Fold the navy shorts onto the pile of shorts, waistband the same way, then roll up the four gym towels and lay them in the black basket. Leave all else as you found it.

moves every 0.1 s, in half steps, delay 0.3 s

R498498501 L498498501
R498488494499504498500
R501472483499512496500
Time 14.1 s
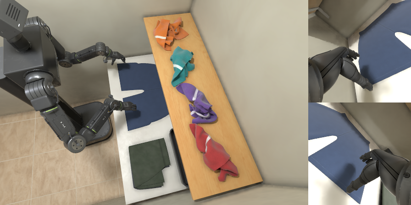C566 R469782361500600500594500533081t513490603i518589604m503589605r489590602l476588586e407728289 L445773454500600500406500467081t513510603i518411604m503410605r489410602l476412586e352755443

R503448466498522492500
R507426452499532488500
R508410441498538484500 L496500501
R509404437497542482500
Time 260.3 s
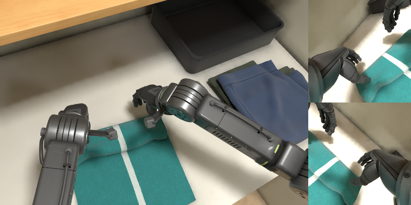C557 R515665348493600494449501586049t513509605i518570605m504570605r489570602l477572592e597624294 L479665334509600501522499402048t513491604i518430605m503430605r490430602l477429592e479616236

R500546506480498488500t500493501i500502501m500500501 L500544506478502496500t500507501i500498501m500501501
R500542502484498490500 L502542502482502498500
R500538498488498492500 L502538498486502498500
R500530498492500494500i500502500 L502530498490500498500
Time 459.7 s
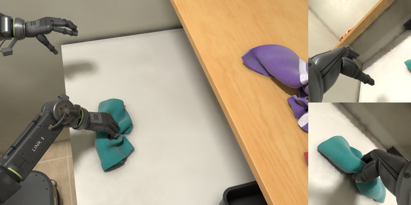C554 R470703370509599506596490525021t513522605i518556605m504555606r490551602l477552592e411654292 L436659423559579515424561480081t519506605i518410604m503409605r489407601l475411585e318653417

R498496499t500476500i500522501m500521501r500527502l498523499
R500494498500500502500t500475498i500525499m500523500r500530499l498526496
R500494498t500482498m500519499l501516496
R500494498r500511498l502509497
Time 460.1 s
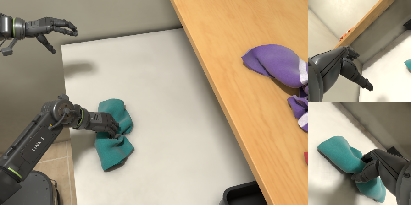C554 R470703370509599506596490525035t513516606i518564607m503563606r489559604l476561593e411654292 L436659423559579515424561480081t513511603i518411604m503410605r489410602l477412586e318653417

R500496498499500502500m500505499r500504499l502504498
Rl501503498
Rl500502499
R498498499500500500500
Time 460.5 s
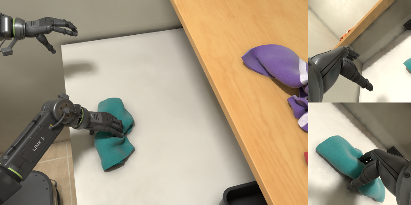C554 R470703370508599506596491525078t513494604i518584605m503585606r489585603l476582589e411654292 L436659423559579515424561480081t513511603i518411604m503410605r489410602l477412586e318653417

hold
hold
R500484498500500502500 L506506492500502506500t500497501i500503501m500504500r500503500l500502501
R499468496500498502500 L518516483495504514500t500495502m500502501r500504500
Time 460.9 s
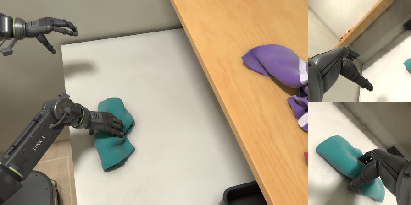C554 R470702370507600505597491525079t513493604i518585605m503585605r489585602l477584588e412653293 L436659423559579515424561480081t513511603i518411604m503410605r489410602l477412586e318653417

R501450496501496504500e519490487 L532528471492506525500t500481504i500510503m500506501l500502501
R501440496501496506500 L544536460489508532500t500497501i500502501m500501500
R502442493500496508500 L548542455488510536500t500502500m500501500
R502450491500494508500 L552544452486512536500
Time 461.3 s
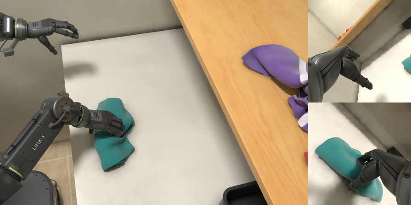C554 R470700370507600506596492525079t513493604i518585605m503585605r489585602l477585588e412653292 L437660421556582513421558480081t513507604i518413605m503413605r489413602l477416588e320653418

R503464487500492508500 L551544450488510534500t500504499
R504474483501492506500 L551542448490510533500
R506482474501492506500 L550542446491510531500
R508486467501492506500 L552540446491510529500
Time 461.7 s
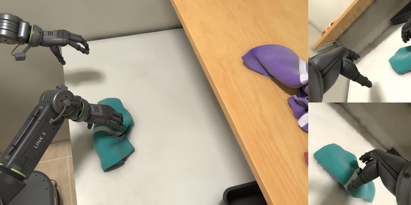C554 R470691369503600506596496528079t513493604i518585605m503585605r489586602l477585588e415651290 L445668414540592505410540481077t513505605i518416606m503414606r489414602l477417588e333655422

R511490460500490506500 L552540446491508529500
R513492453500490506500 L552540446491508529500
R514492449500490506500 L550540444492508527500
R515494445501492506500 L550540444492508527500
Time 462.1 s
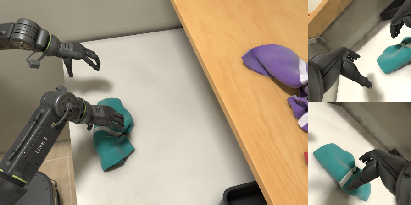C554 R471688365499600507595499532079t513493604i518585605m503585605r489586602l477585588e417650286 L453675406523597499404523484079t513506604i518416606m503414606r489414602l477417588e348657421

R515496447501492504500 L545538448494508524500
R514496449501494504500 L542532452493506520500
R510498458 L531526461496506516500
R507498469500496502500 L524518471497504511500
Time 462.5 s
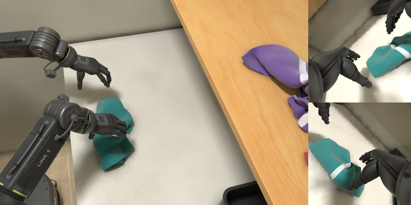C554 R473687357495600507593502537079t513493604i518585605m503585605r489586602l476585588e418649279 L461682397508599493401507488079t513506604i518416606m503414606r489414602l477417588e362658417

R503498481 L513510484498502507500
hold
hold
hold
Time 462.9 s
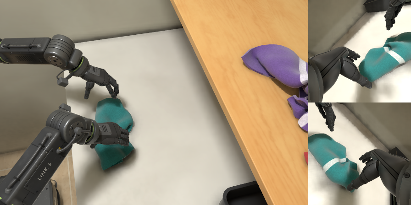C554 R475687350494600507592503540079t513493604i518585605m503585605r489586602l476585588e418647273 L466687391498600491400497491079t513506604i518416606m503414606r489414602l477417588e371656412

hold
R495506505499502502500t500496499i500504499m500504500r500505500l500503498 L498508500500502502500t500504499i500495499m500496500r500496500l499495497
R493514512499502504500 L500516502501504504500
R489526521498504507500e504502526 L501530504500506508500
R486534526496506507500 L503538505498508509500
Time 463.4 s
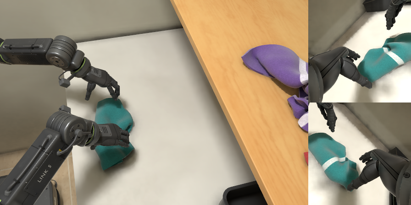C554 R475687350493600507592503540079t513493604i518585605m503585605r489586602l476585588e418647272 L466687390497599490400496491079t513506604i518416606m503414606r489414602l477417588e373656411

R487542522496506507500i500501500 L501546506498508509500i500499500
R489548515496506507500 L501550504500506506500
R494552508 L498552500
R497552503 L498550499500502502500
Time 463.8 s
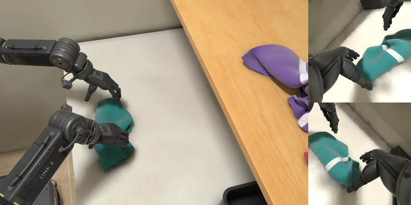C554 R474691352490599506592507538081t512490603i518589604m503589605r489591602l477585587e419648275 L467691391493599490400493494081t513510603i518412604m503411606r489410602l477414587e374656412

R498550500 L498546499
R498544499 L498540499
R498536499 L498532499
R498526499 L498522499
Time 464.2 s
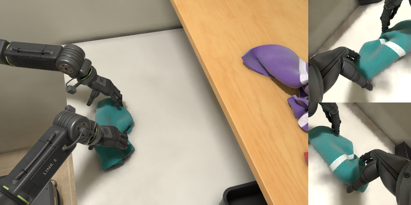C554 R473699354487599504593511536081t513490603i518589604m503589605r489591602l477585587e418649279 L467699391490599490401490496081t513510603i518411604m503411606r489410602l477414587e375656411

R498516500 L498514499
R498508500
hold
Lr501500500
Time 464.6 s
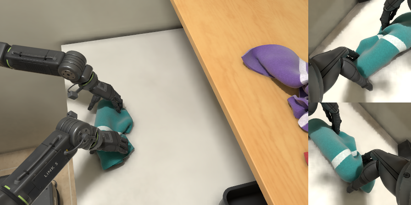C554 R473705354487599504593511536081t513490603i518589604m503589605r489591602l477585587e416650280 L467705391490599490401490497081t513510603i518411604m503410605r489410602l477414587e374656410

R498502500500500502500m501500500
hold
L498504500l500498499
Rt500505501i500495501m500494500r500494500l500494503 Lt500495501i500505501m500506500r500506500l500505503
Rt500511501i500489501m500488500r500488500l500490504 Lt500489501i500511501m500511500r500511500l500510505
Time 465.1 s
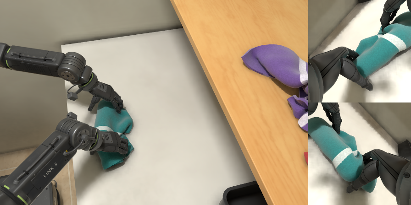C554 R473706354488599505593510536081t513490603i518589604m503590605r489591602l477585587e416650281 L467706391491599491400491496081t513510603i518411604m503410605r490410602l477414587e374656410

Rt500512501i500488501m500487501r500489500l500489504 Lt500488501i500513501m500512500r500512500
R498502499t500513500i500487500m500487501r500489500l500490502 Lt500488500i500513500m500513500r500512500l500509503
Rt500512500i500488500m500487501r500489500l500489501 Lt500489500i500513500m500513500r500512500l500511501
Rt500512500i500488500m500488500r500489500l500495500 Lt500488500i500513500m500512500r500512500l500511500
Rt500511500i500489500m500488500r500488500l500496500 Lt500489500i500512500m500512500r500511500l500503499
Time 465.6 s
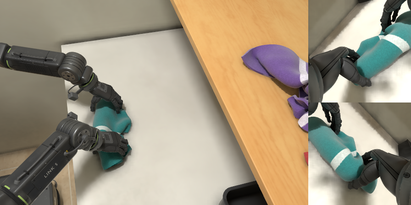C554 R473706354488599505593510536069t513499605i518580605m503581605r489580602l477576591e416651281 L467706391491599490400491497069t513501605i518419605m503419605r490419602l477422591e374656410

Rt501516498m500497499r500494500l500500499 Lt501483498m500503500r500505500l500501500
Rt503532491i499484497m500493498r500495500l500497500 L498502500t503468491i500516497m500507499r500504500l500502500
Rt505542481i499476493m500489497r500496500l500496500 Lt505458481i499523493m500511497r500505500l500506500
Rt504533485m501488498r500494500l500494500 Lt504469486i499521494m500511498r500507500l500507500
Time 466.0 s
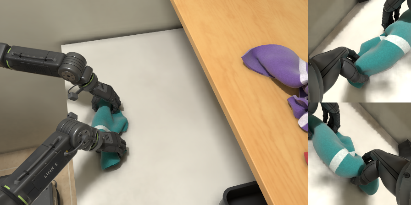C554 R473706354487599505593510536042t513512605i518567605m503567605r489567602l477567592e416651281 L467706391490599490401490497042t513488605i518434605m504434605r490434602l477434592e374656410

Rt502518493i500484496r500493500l500493500 Lt502484493i499516496r500508500l500507500
Rt501509497i500488498m500494499r500494500l500494500 Lt501492498i500512498m500506500
Rt500504500i500490499m500495500r500494500l500495500 Lt501496500i500509499m500504500r500506500l500504500
Rt500501500i500492499m500496500 Lt500499500i500508499l500503500
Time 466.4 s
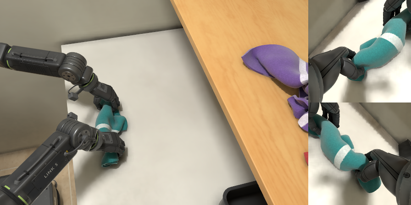C554 R473706354487599505593510536014t514533600i517559604m503561604r489561602l477562592e416651281 L467706391490599490401490497014t513467601i517440604m503440604r490439602l477438592e375656410

R498502499t499499501i500494499r500496499l500497500 Lt500499500i500507499m500503500r500505499l500503500
Rt499500501r500496499 Lt499500500i500505499m500502500
Rt499500500i500496499m500498500 Lt499500500m500501500
Rt499500500m500499500l500499500 Lt499500500i500503499
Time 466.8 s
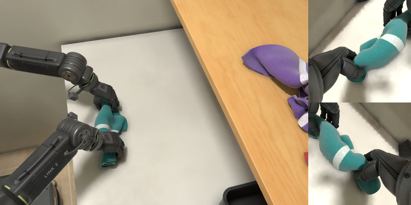C554 R473706354487599505593510536017t514529602i518559605m503559605r489556603l477556592e416650281 L467706391490599490401490497018t513471603i517441605m503442605r489444603l476444592e375656410

Rt499500500i500498500 Lt500500501
Rt499500500 Li500502500
Lt500499500
hold
Rt499501500 Lr500502500l501501500
hold
R498498499i500499500 Lt500498500
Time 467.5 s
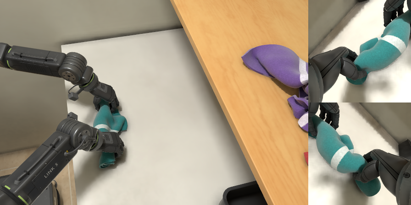C554 R473706354487599505593510536022t513523604i518558605m503557605r489554602l477554592e416650281 L467706391490599490401490497023t513478605i517442605m503443605r489446602l476446592e375656410

R500488498501500496500t500501500 L496488501501498496500
R501474498502498493500 L496474501500496492500
R505456497505498486500 L497454503501494487500
R507440494508498483500l500499500 L499438502501494481500
R509430494509498479500 L499428502501494479500
R511426493509498479500 L499426502502494475500
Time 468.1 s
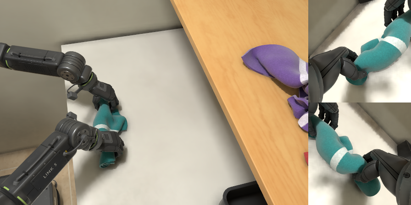C554 R473704354489599505593508536023t513521605i518558606m503557605r489553602l477554592e416651280 L467704391493599490400492495024t513479605i517442606m503443605r489447603l477447592e374656410

R511426493509498477500e504492468 L499426504502494475500
R511426493510498475500e502492468 L499428504503494472500
R509426494512500474500e498494469 L499426504503496472500
R509428494512500474500 L499428504503496472500
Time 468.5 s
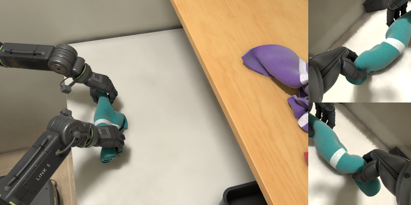C554 R476694353500600510593496537023t513521605i518558606m503557605r489553602l477553592e415650275 L467693392505599491400504492024t513479605i517442606m503443605r489447603l477447592e370657411

R508432492510500475500 L501434504501496473500
R509440494511500477500 L501442504502496475500
R507452494508500482500 L501454504501496481500
R505464497507500486500 L500464502502498485500
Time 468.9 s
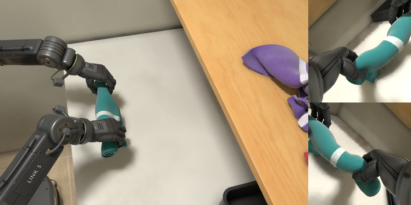C554 R478682352514598515591481537023t513522605i518558606m503557605r489553602l477553592e415649270 L468681393520598493402519490024t513479605i517442606m503443605r489447603l477447592e366658412

L499478502
R500488498
hold
hold
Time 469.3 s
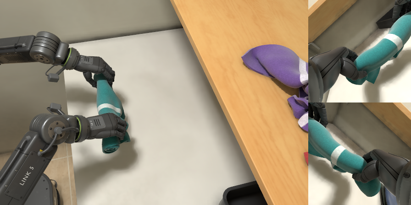C554 R480674352524595520589470536023t513522605i518558606m503557605r489553602l477553592e414649268 L469674393530595494405529488024t513479605i517442606m503443605r489447603l477447592e363659412

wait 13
R504506501 L502506501
R509514504499500502500 L509514502499500502500
R516526504497500505500 L516526504500500506500
R518536506496500509500 L519536503498500509500
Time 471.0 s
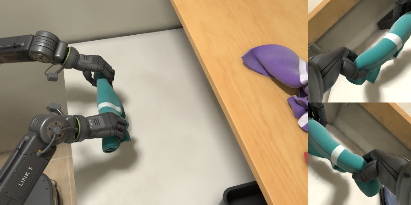C554 R480673352525595520588469536023t513522605i518558606m503557605r489553602l477553592e414649267 L469673393531595494405530488024t513479605i517442606m503443605r489447603l477447592e363659412

R516542504496500509500 L516542504499502511500
R511546503495500512500 L511546501499502511500
R502548501495500512500 L502548500499502513500
R496548499495498512500 L495548497499500513500
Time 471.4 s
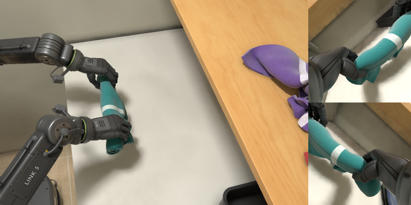C554 R482678353522596519589473536023t513522605i518558606m503557605r489553602l477553592e415649269 L472678394528596494404527488024t513479605i517442606m503443605r489447603l477447592e365659412

R489548497495498512500 L491548496499500513500
R486548495493498514500 L487546497500502515500
R483546496493498514500e504498507 L483546496498502515500
R480544495493498514500e503498505 L481546497498502515500
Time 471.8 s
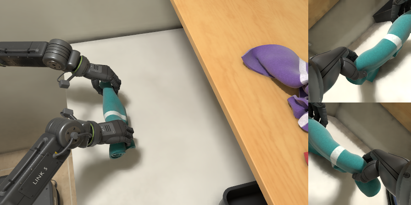C554 R483686353515598516591480537023t513522605i518558606m503557605r489553602l477553592e416649272 L472686394521598493403520489024t513479605i517442606m503443605r489447603l477447592e367658411

R478544495493498514500e501500504 L478544495498502515500
R473544492493500514500r500499500e499502504 L476542494498502517500
R471542493494500516500e500502506 L471540491499502519500
R471538493492498517500e500502506 L471540491499502519500
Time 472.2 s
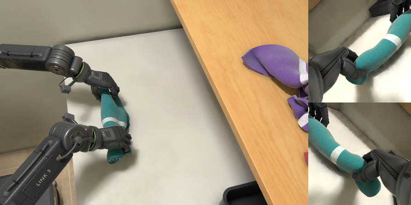C554 R480694352508599513591488539023t513521605i518558606m503557605r489553602l477553592e416649273 L470694393513599492401512489024t513479605i517442606m503443605r489447603l477447592e367658411

R471534493492498518500 L471536491499502519500
R471528493492498517500 L473530492498502517500
R476522494493498514500 L476522494498500515500
R480516495494498510500 L480516495499500513500
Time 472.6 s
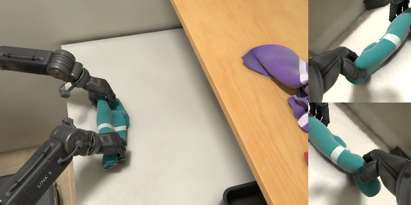C554 R476701351499600509592498540023t513521605i518558606m503557605r489552602l477553592e415649273 L465701392503600491400502490024t513479605i517442606m503443605r489448602l477447592e367658410

R489508497498500507500
hold
hold
hold
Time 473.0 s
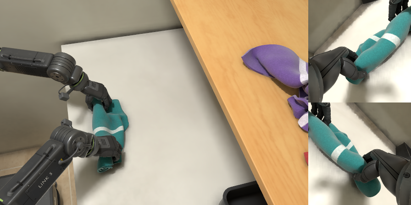C554 R472705350491599505591506540023t513522605i518558606m503557605r489552602l477553592e415650274 L461705391495599490401494491024t513479605i517442606m503443605r489448603l477447592e367659410

R498494500
R498488500t499495501i500505501m500506502r500507501l500507501
R498480499t499483501i500517501m500518502r500520502l499517501
R498472499t499476500i500523500m500520501r501526501l499526498
R498468499t500480499i500519499m500518499l500520496
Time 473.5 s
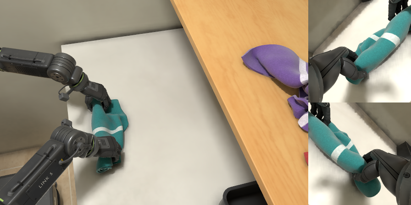C554 R472705350490599505591507540023t513522605i518558606m503557605r489552602l477553592e415650274 L461705391494599490401493491024t513479605i517442605m503443605r489448603l477447592e367659410

R498466499m500511498r500513498l501513496
R498468499r500507498l501506497
R500468498
R500470498
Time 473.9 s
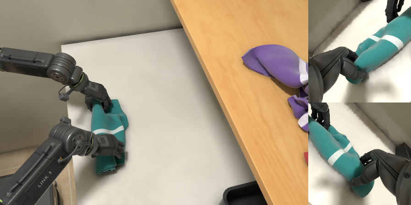C554 R472701350490599505591507540065t512500605i518579606m503577606r490577604l475578591e416649273 L461705391494599490401493491024t513479605i517442605m503443605r489448602l477447592e367659410

R500472498
R500476498
R500482498
hold
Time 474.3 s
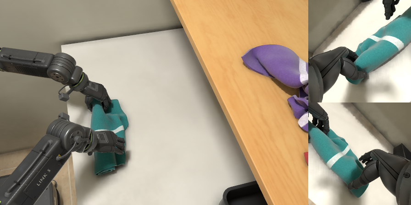C554 R472696349490599505591507540074t513496605i518583606m503583605r490583602l477581589e417648272 L461705391494599490401493491024t513479605i517442605m503443605r489448602l477447592e367659410

R498494500
hold
hold
hold
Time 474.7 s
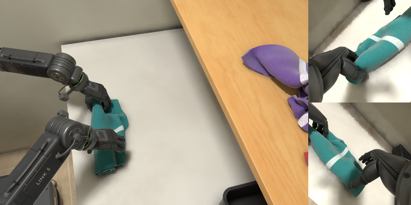C554 R472693349490599505591507540074t513496605i518583606m503583605r490584602l477581589e417648271 L461705391494599490401493491024t513479605i517442605m503443605r489448602l477447592e367659410

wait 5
R494504500t500498500i500502500m500501501r500501500l500503498
R489512499
R484522500501500498500m500501500
R483530498
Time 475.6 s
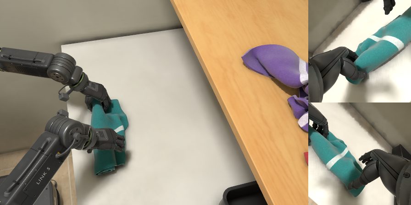C554 R472693349490599505591507540074t513496605i518583606m503583605r490584602l477581589e417648271 L461705391494599490401493491024t513479605i517442605m503443605r489448602l477447592e367659410

R485536500501500498500
R489538499
R494536500
R498532499l499503499
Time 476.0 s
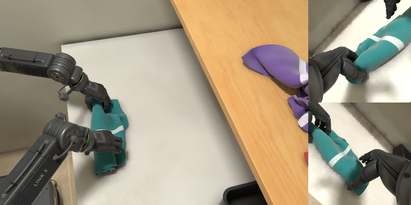C554 R470697349491599506591506540078t513494605i518585606m503584605r490584602l478581589e416649271 L461705391494599490401493491024t513479605i517442605m503443605r489448603l477447592e367659410

R498526499
R498520500
hold
hold
